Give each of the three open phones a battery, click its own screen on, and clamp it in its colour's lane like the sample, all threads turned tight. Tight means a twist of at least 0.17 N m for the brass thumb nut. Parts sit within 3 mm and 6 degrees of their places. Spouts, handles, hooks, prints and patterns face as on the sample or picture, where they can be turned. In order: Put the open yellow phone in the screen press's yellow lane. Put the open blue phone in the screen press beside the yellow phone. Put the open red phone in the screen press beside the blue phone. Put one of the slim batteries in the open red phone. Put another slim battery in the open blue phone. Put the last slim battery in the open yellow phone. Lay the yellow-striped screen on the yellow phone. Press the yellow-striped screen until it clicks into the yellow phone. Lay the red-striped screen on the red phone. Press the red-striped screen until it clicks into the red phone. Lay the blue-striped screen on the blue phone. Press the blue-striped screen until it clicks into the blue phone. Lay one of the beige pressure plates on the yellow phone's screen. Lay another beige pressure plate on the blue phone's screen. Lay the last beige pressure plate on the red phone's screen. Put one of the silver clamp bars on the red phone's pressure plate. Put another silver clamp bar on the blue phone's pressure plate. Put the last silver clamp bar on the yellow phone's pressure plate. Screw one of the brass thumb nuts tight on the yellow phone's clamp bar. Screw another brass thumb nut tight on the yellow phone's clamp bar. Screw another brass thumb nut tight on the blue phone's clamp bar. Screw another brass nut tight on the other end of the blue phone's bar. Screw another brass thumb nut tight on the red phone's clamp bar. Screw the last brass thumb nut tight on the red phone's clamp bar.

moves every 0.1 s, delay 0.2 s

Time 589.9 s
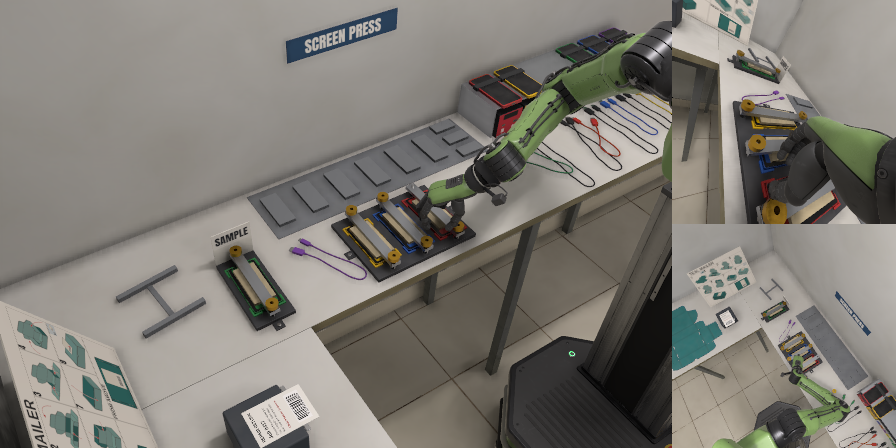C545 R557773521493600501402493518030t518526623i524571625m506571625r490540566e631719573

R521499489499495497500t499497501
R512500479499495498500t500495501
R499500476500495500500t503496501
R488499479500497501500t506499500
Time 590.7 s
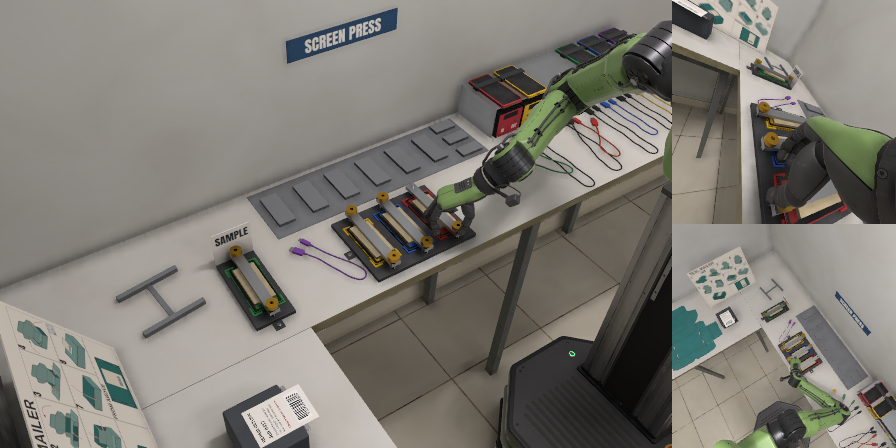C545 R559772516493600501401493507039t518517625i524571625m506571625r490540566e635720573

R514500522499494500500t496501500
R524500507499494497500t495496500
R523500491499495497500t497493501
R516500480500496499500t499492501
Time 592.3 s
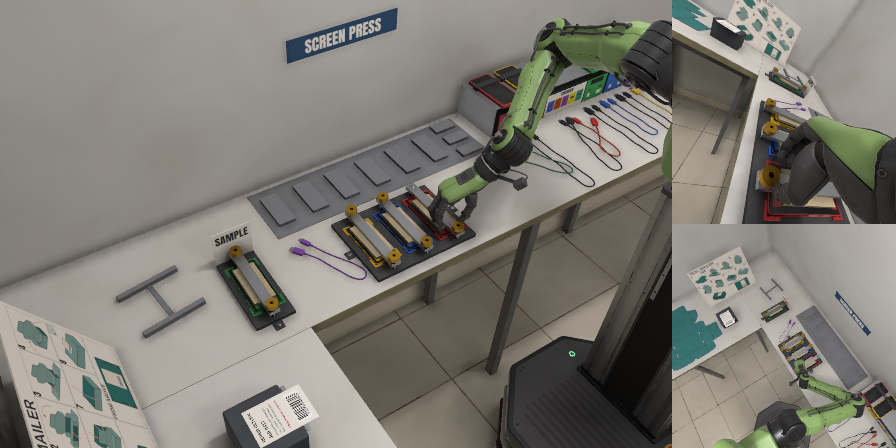C545 R565773521493600499402493484034t511522624i524571625m506571625r490540566e625697587

R479499484503502504500t505503500
R473500497503501504500t503506499
R481501513499497503500t500507499
R491500523494492501500
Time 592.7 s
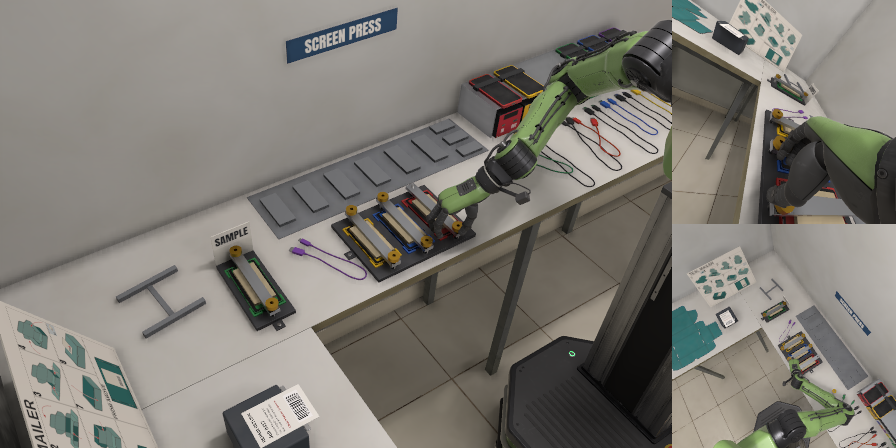C545 R562772514489599502402489484039t516517625i524571625m506571625r490540566e635716577

R501500523494490497500t497500500
R514501515499492493500t496497500
R520501506503495494500
R514500501503498497500t499498500
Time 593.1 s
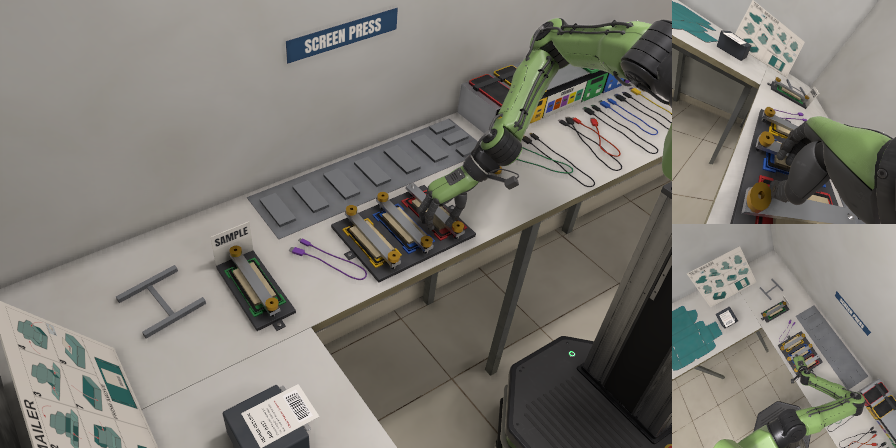C545 R558772522489599496404489474032t516525624i524571625m506571625r490540566e623697586

Rt501498500
hold
hold
R508500492499498500500
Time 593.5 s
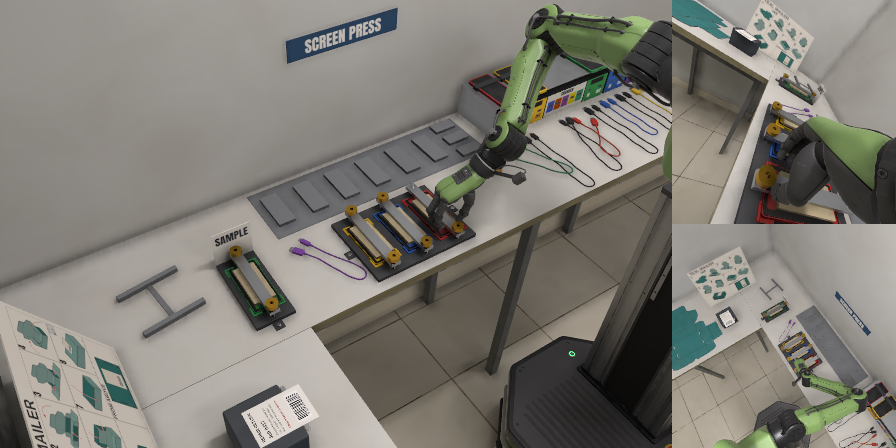C545 R563773523494600499404494472034t514522624i524571625m506571625r490540566e619689588

R516499483499496501500
R514496481498492502500
R508494484498488502500t502502500
R502492491500486500500
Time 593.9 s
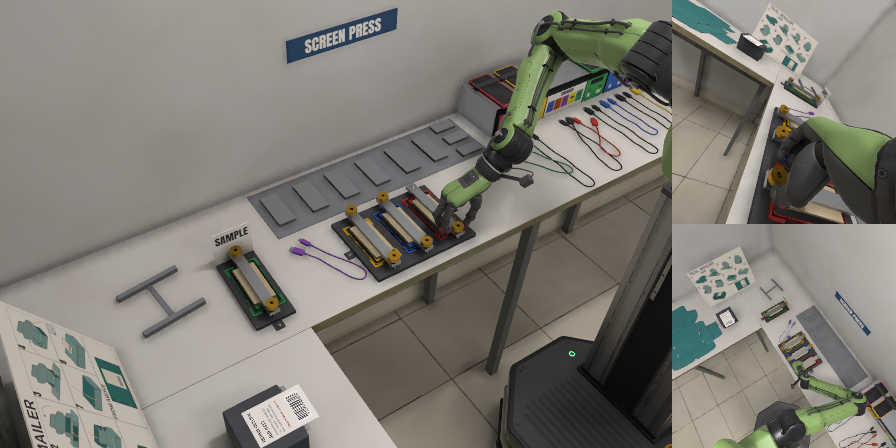C545 R567772518493600497406492467035t514521624i524571625m506571625r490540566e623693588

R498491496502486498500
R499494502505488497500
R500498507508492497500
R500500509509494498500
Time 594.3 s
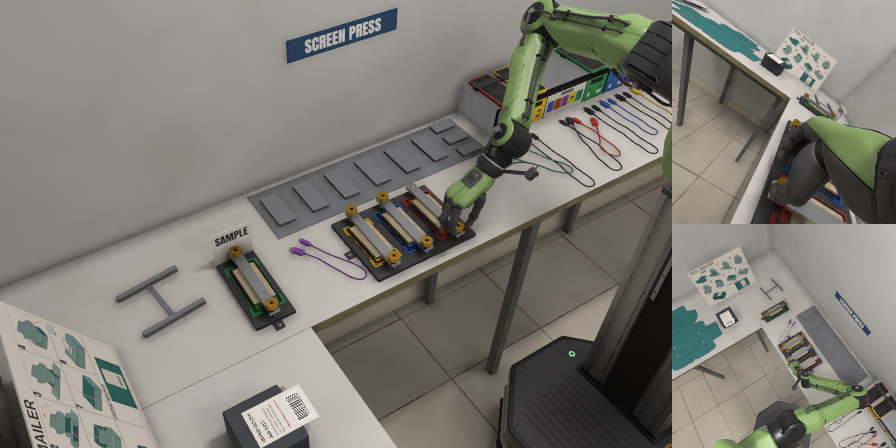C545 R568769515494600496413492451034t515522624i524571625m506571625r490540566e616685589

R500501509508493499500
R500502506506490499500
R500505502502487499500
R499510501497486497500
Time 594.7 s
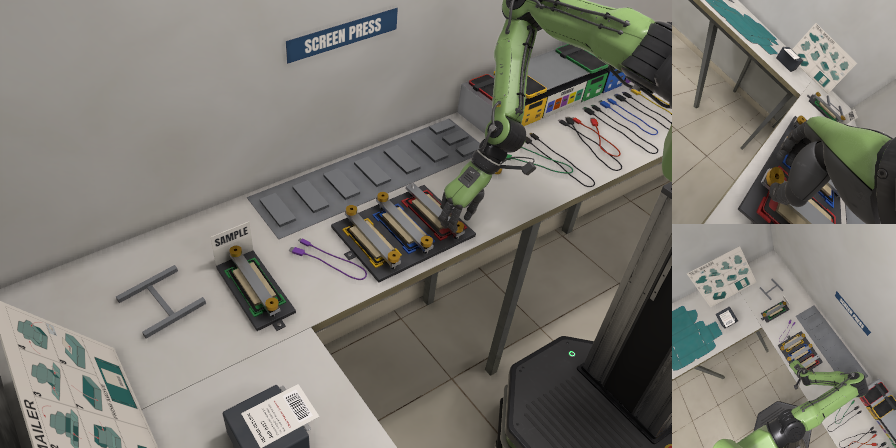C545 R568769519496600508420502440034t515522624i524571625m506571625r490540566e603673586

R500512502492487496500
R500508502494492497500
hold
hold
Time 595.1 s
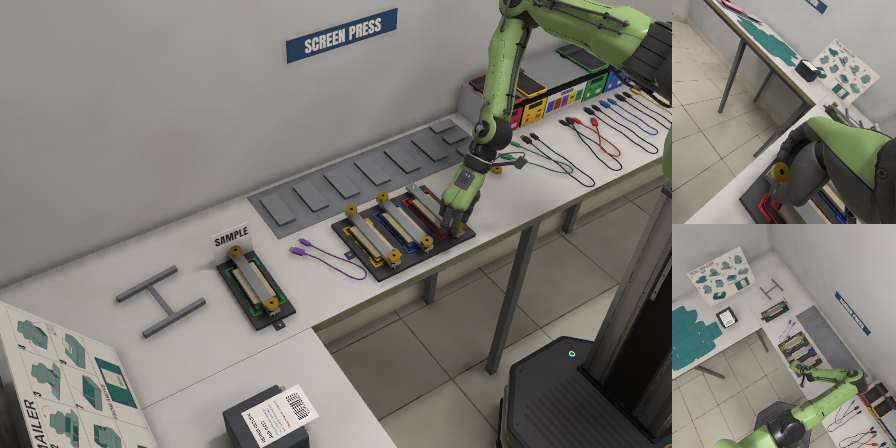C545 R568773520499600502434501425034t515522624i524571625m506571625r490540566e601671585

R500500499500500500500t500503500i500496500m500497500
R500500499t500511500i500489500m500489500
hold
Rt500502500i499499500m500499500
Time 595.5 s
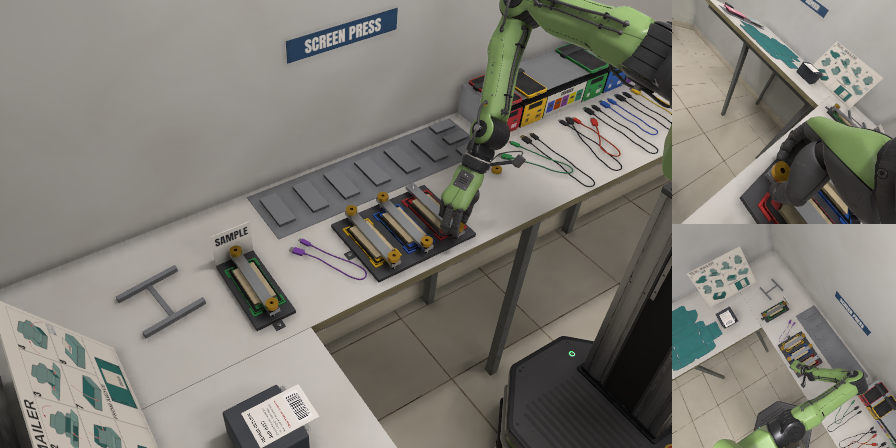C545 R568773520500600502435501424033t515523624i524570625m506571625r490540566e601671585

Rt501512496i498495497m500497497r500500498
Rt503525490i497489495m499491495r500500497
Rt504533486i498483494m499486494
Rr500500497
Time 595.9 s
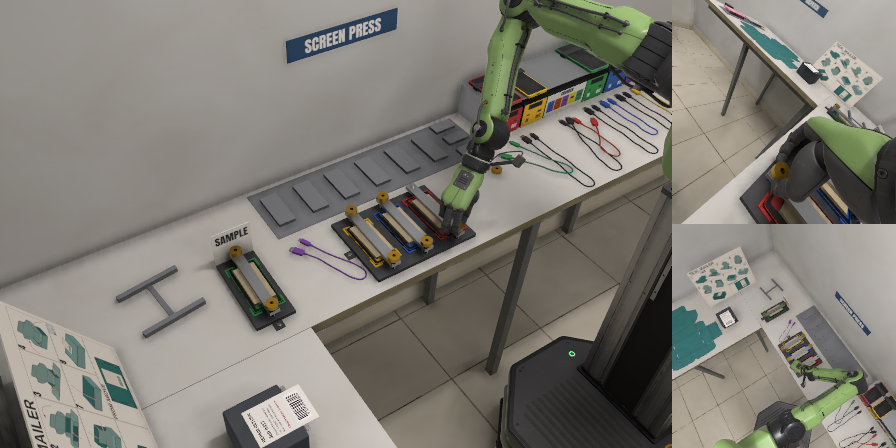C545 R568773520500600502435501424021t515529624i524565625m506565624r490540565e601671585

R500499499500501500500t504532486i497481494m500485494r500500497
R500499499499508500500
R501499499497515500500m500486494r500500497
R501500499497518500500
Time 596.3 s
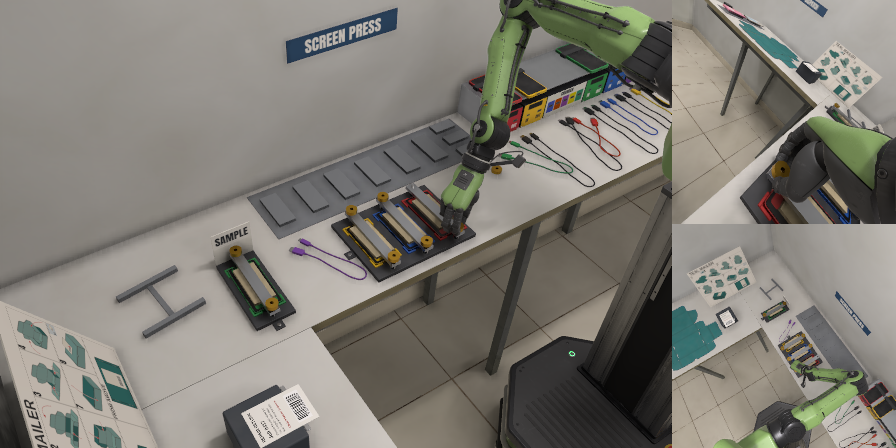C545 R568773520500600501434501425018t514530624i524564625m506563624r490540561e601671585

R501500499497518501500t507533486r500501497
R501500499497518501500
R501499499497518501500
R501499499498518502500t511533485r500501498
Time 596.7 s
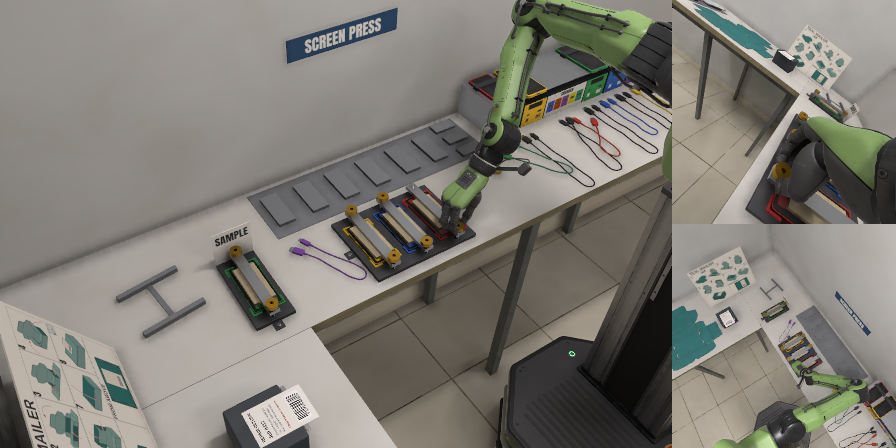C545 R568773519499600497416497445018t510530623i523563625m506564624r490541558e610679588

R500500499500519503500
R500500499502519503500
R500499498503519502500t513533486m499484493r499501499
R499500498503519500500
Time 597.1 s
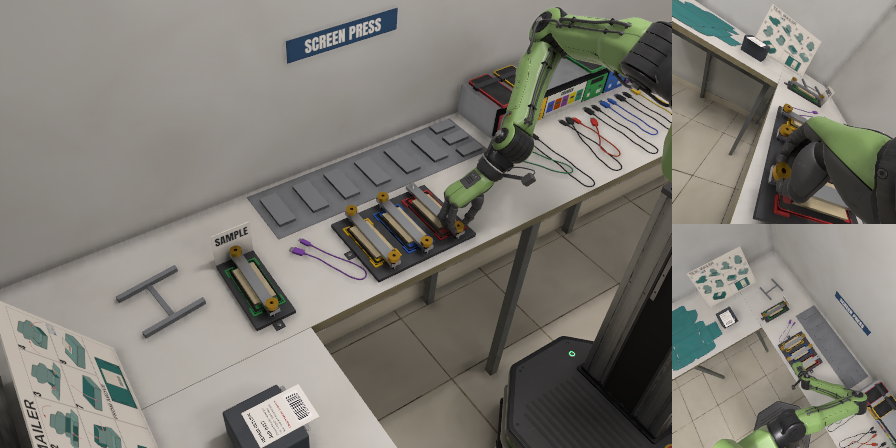C545 R568773519495600496405494471018t509531623i523563625m507565625r490542556e622691589

R498500498502519498500t515532486m499483492
R498499499501518497500
R498500499500518497500
R498500501499519497500t506531486i498485494m498481491
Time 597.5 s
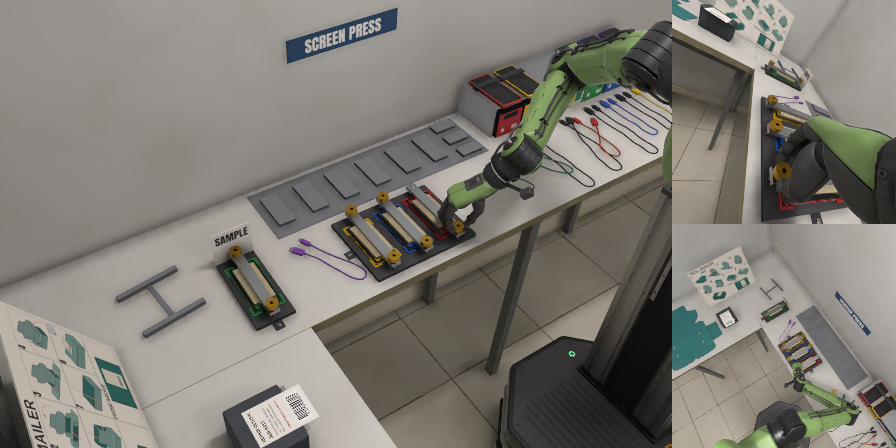C545 R568773519495600501400495495018t509531623i523562625m507565625r489543556e634710582

R498499503498519497500
R500500504498519497500t494524488i498486494m499482492
R503500504498517497500t494512494m499484493
R504500504499511498500m499483493
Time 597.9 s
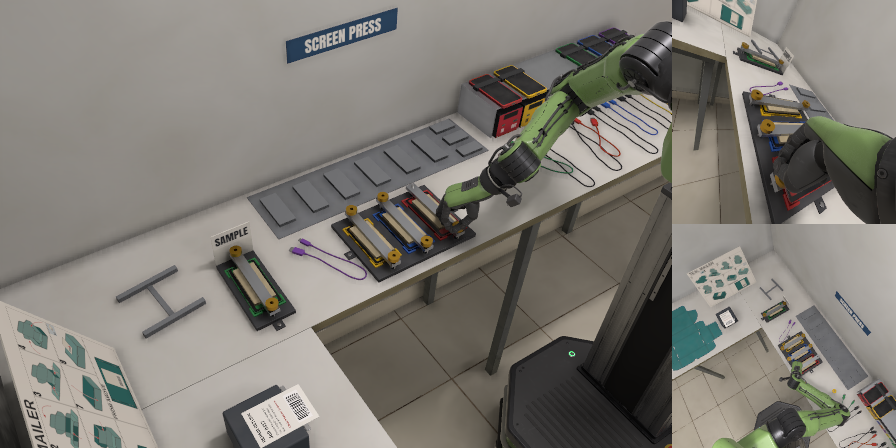C545 R567773518500600499402500522000t526551617i522556623m506562624r489543556e637721573

Rt495513493i499487495
Rt495512494
Rt494510495i499487495m499483493
R502499501500500500500t494508497i499488496m499484494
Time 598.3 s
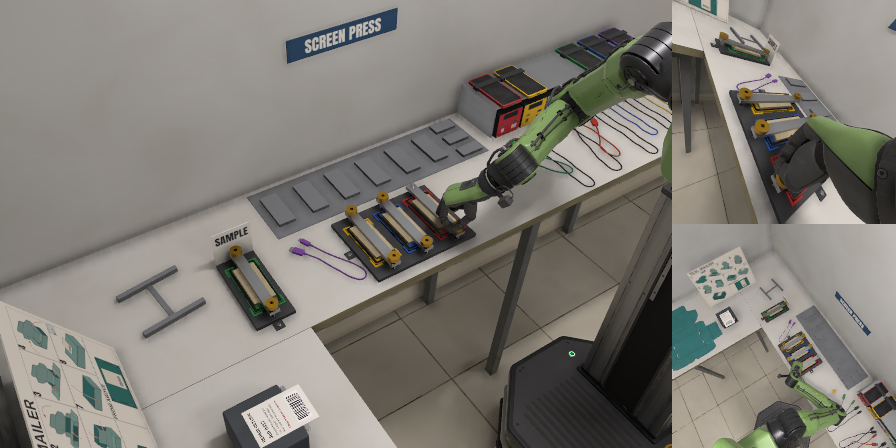C545 R566773518502600496407503537000t525551617i522557624m506563625r489543556e636725569

hold
Rt494509496i499487495
Rt494510495i498486494m499484493
Rt495510495
R504501503t494504499i498490496m499488495r501500502
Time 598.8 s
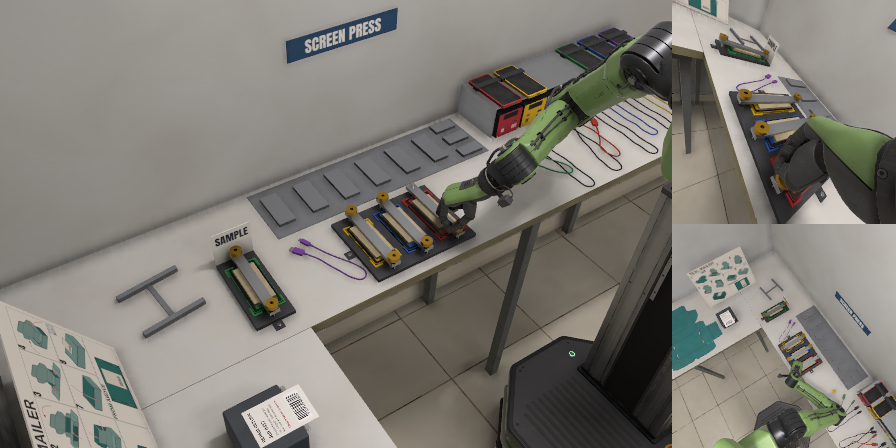C545 R566773517502600496407503537000t524551618i524558625m506562625r489543556e636725568

R506501505t492488504i500502499m500499498r501499505
R506501505501501499500t491473506i501513501m500508500r501497509
Rt490470506i501514501m500509500r500498508
Rt489467506i500511501m500509500
Rt488470504m500505500r500500503
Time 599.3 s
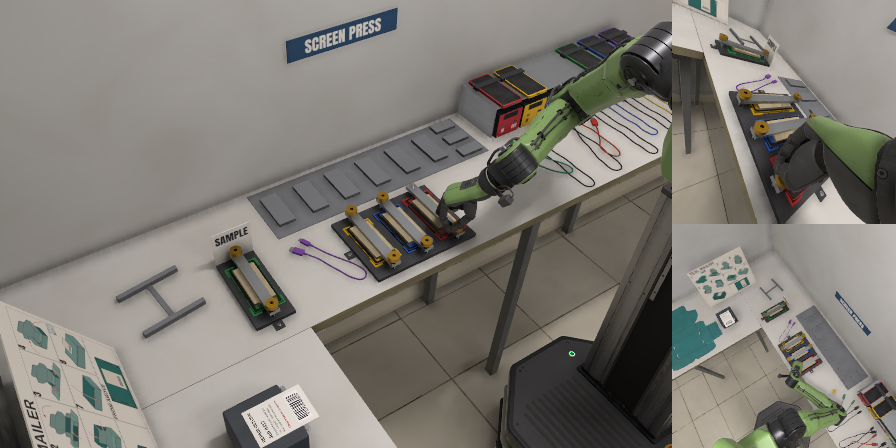C545 R566773518502600496407503538000t525550618i524562625m506564625r490541560e636725569

Rt494487501m500501500r500500501
Rt499500501
Rt502506500i500499499
Rt502507500
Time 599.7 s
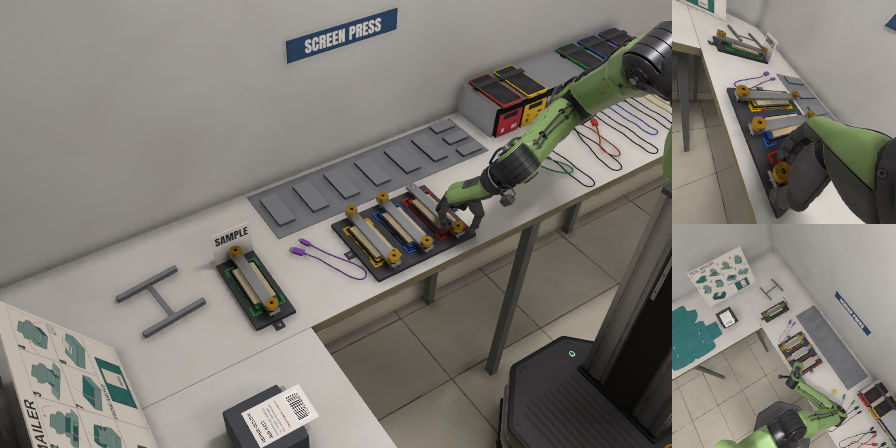C545 R568773519502600497408503538042t513515624i524572626m506572625r490540566e637724569

Ri500499500
R500500501
hold
hold
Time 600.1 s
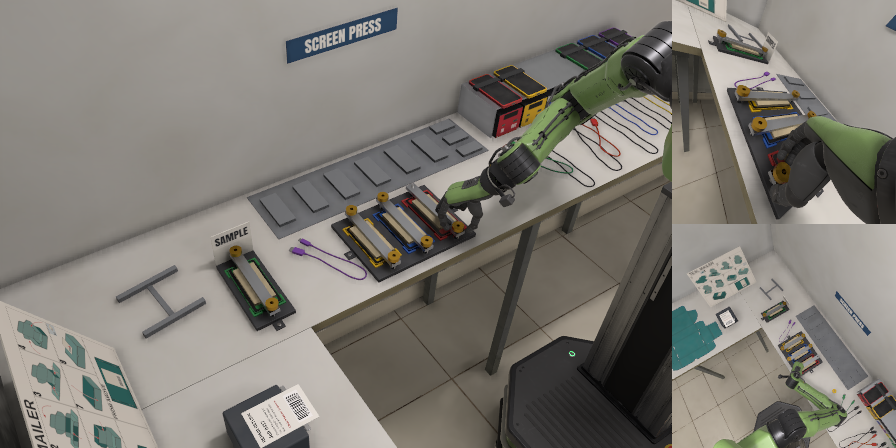C545 R568773519502600497408503538035t514522624i524571625m506572625r490540566e637724569

R492498497501496502500
R482496494501492504500
R477496492502490504500
R477496492502490504500t500503500
